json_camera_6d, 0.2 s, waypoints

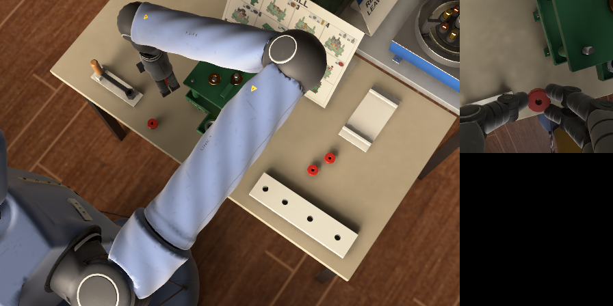R -193 -209 1688, 4 27 96, 54 80 -25, 20, tips 0 -21 176, 15 21 178, -15 22 177. Base. Camera 2509, -5 -27 -96
{"arm": {"position": [-0.193, -0.209, 1.688], "rotation": [0.840, -0.531, 0.114, 0.541, 0.803, -0.250], "gripper": 0.020, "thumb": [0.000, -0.021, 0.176], "index": [0.015, 0.021, 0.178], "middle": [-0.015, 0.022, 0.177]}, "base": [0.000, 0.000, 0.000]}

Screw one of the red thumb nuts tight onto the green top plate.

{"arm": {"position": [-0.182, -0.225, 1.647], "rotation": [0.739, -0.655, 0.156, 0.673, 0.704, -0.227], "gripper": 0.005, "thumb": [0.000, -0.004, 0.169], "index": [0.015, 0.006, 0.173], "middle": [-0.015, 0.008, 0.172]}, "base": [0.000, 0.000, 0.000]}
